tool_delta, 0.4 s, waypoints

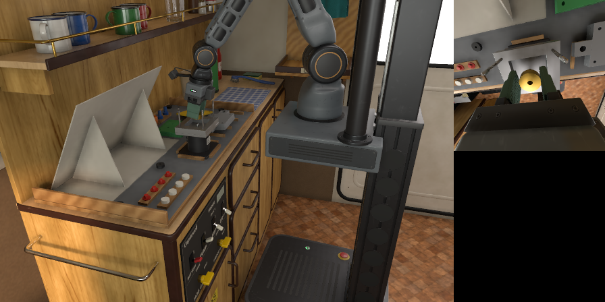R -109 393 1105, -20 98 7, 31 0 95, 36. Base. Camera 1341, -1 44 90, 100 2 0

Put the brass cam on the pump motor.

R497499520500500500493 B500500500
